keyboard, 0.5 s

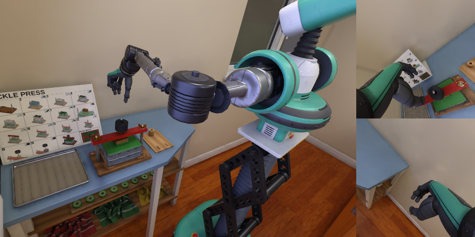R 339 565 1194, 0 100 -1, -77 0 64, 18, tips 15 30 125, 24 63 125, 6 63 126, -10 40 66, -21 39 60. L -180 383 754, -7 100 -6, 64 0 -77, 63, tips 15 -8 125, 24 -86 126, 6 -86 126, -10 -40 66, -21 -39 59. Base. Camera 718, 8 52 85, 99 -15 0

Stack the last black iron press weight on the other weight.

L> a4 r39 w5 i3 e9 l3
